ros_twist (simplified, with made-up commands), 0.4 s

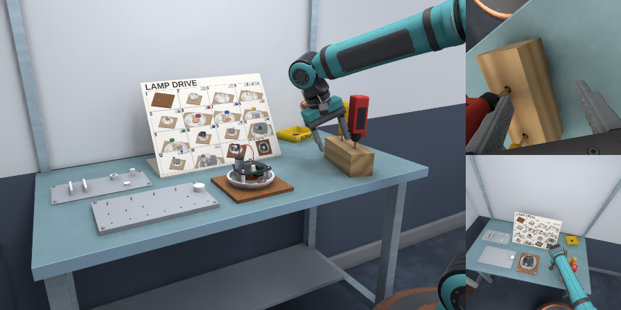R 408 -239 96, -35 -17 -92, 83 40 -39, 70. Base. Camera 369 840 410, 29 -90 -32, -95 -30 -3

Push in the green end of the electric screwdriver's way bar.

twist: {linear: {x: 0.031, y: 0.015, z: 0.033}, angular: {x: 0.00, y: 0.00, z: 0.00}}
gripper: {position: 0.070}
cmd_vel: {linear: {x: 0.000, y: 0.000}, angular: {z: 0.000}}
